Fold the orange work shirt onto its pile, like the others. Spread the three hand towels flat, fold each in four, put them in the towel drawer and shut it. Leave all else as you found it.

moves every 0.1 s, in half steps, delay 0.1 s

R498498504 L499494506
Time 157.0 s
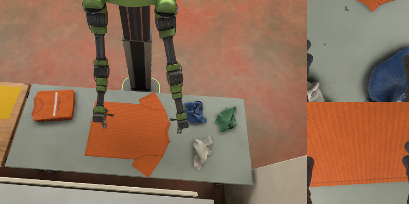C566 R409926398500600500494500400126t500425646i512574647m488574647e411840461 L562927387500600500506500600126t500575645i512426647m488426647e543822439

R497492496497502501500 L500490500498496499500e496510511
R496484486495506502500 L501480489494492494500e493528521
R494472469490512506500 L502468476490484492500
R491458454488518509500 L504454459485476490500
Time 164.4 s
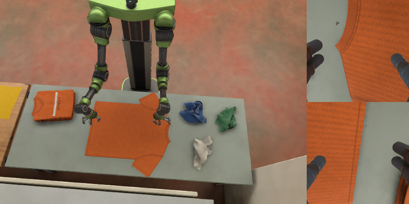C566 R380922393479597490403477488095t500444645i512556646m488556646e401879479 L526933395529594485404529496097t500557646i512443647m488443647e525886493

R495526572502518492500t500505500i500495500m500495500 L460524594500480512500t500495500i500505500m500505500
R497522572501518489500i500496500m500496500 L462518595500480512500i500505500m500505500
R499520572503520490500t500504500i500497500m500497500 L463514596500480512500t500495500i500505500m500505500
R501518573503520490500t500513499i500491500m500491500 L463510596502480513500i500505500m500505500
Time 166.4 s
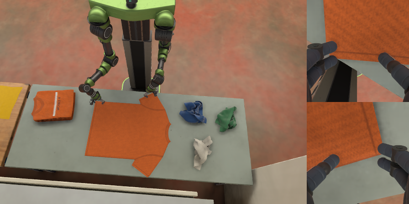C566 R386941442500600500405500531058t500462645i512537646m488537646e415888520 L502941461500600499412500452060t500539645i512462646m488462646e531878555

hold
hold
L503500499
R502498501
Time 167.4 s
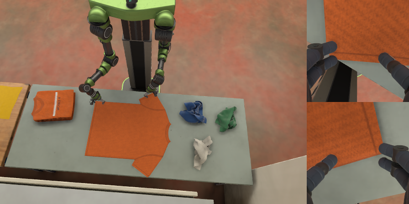C566 R386941442500600500405500531060t500461646i512538646m488538646e415888520 L502941461500600499412500452060t500539645i512462646m488462646e531878554

R504512502 L501512503
R504514500 L501512503
R503512499 L499512502
R503512499 L499514502
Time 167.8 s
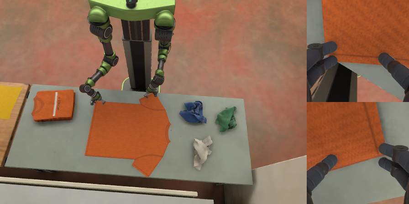C566 R387943442500600500405500531060t500461646i512538646m488538646e416888521 L502944461500600499412500452060t500539645i512462646m488462646e531878554

R504512500 L499514502
R504512502 L501512503
hold
hold
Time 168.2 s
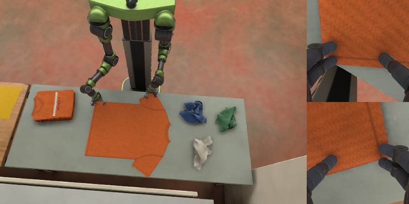C566 R387946442500600500405500531060t500461646i512538646m488538646e416888521 L502946461500600499412500452060t500539645i512462646m488462646e531878554

hold
hold
R500500500 L499502502
R500504500 L499504502
R500506500 L501506503
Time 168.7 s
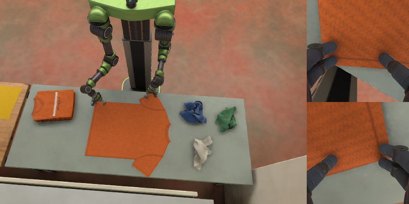C566 R387946442500600500405500531060t500461646i512538646m488538646e416888521 L502946461500600499412500452060t500539645i512462646m488462646e531878554

R502506501 L502506501
R502506501 L502506501
R501506503t500502500i500498500m500498500 L500506500t500498500i500502500m500502500
R501506503t500506499i500496500m500496500 Lt500494500i500504500m500504500
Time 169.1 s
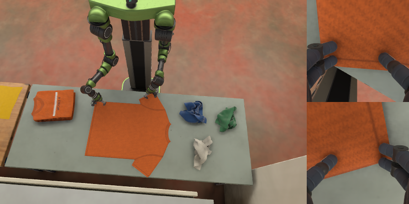C566 R387947442500600500405500531060t500461646i512538646m488538646e416888521 L502947461500600499412500452059t500539645i512463646m488462646e531878554

R501506503t500513498i500490499m500490499 Lt500487498i500509499m500510499
R502506501t500519496i500486498m500486498 Lt500482496i500514498m500514498
Rt500514497m500489498 L501506503t500487497
Rt500507499i500492500m500493500 Lt500494500i500507500m500507500
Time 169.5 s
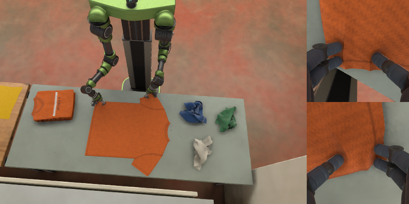C566 R387948442499600500405500531033t500476643i512527645m488526645e416888521 L502948461500600499412500452033t500523642i512474645m488474645e531878554

Rt500501501 Li500503501
Rm500499501 Lt500501502
Rt500499501 L499504502
Rt500498501i500502501m500502501 Lt500503501i500499501m500499501
Rt500493501i500506501m500506501 Lt500507501i500494501m500494501
Rt500490501i500509501m500509501 Lt500511501i500491501m500491501
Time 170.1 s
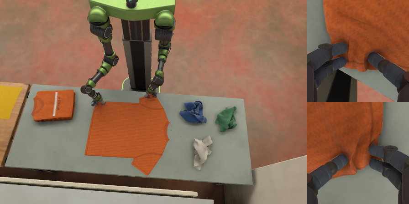C566 R387948442499600500405500531031t500476644i512524645m488524646e416888521 L502947461500600499412500452031t500524644i512476645m488476645e531878554

Rt500490501i500510501m500510501 Lt500510501i500490501m500490501
Rt500491501i500509502m500510501 Lt500509501i500490501m500490501
R499506502i500508502m500508501 Lt500507501i500492502m500492502
Rt500495501i500507502m500507501 Li500493502m500493502
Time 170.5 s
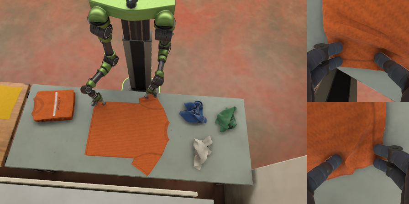C566 R387947442500600500405500531049t500466645i512531646m488532646e416888521 L502947461500600499412500452048t500534645i512469646m488469646e531878554

R499506502t500500501i500503502m500502501 Lt500501500i500497501m500497501
R501504503t500506499i500496500m500496500 L501506503t500495499i500503500m500502500
Rt500516496i500488498m500488498 Lt500487498i500509499m500508499
Rt500525493i500481496m500481496 L501504503t500481495i500514497m500514497
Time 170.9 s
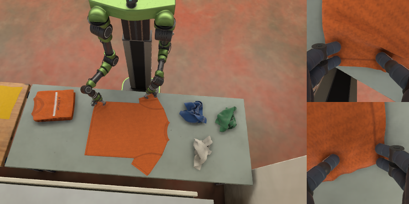C566 R387947442499600499405499531049t500467645i512532646m488533647e416888521 L502947461500600499412500452047t500533645i512468646m488468646e531878554

Ri500482496m500483496 Lt500482495i500514497m500514497
R500504500t500512497i500488498m500488498 Lt500487497i500512498m500512498
R500502500t500503501i500495500m500495500 L500502500t500496500i500505500m500505500
R500502500t500498503i500500502m500500502 L500504500t500502503i500501502m500501502
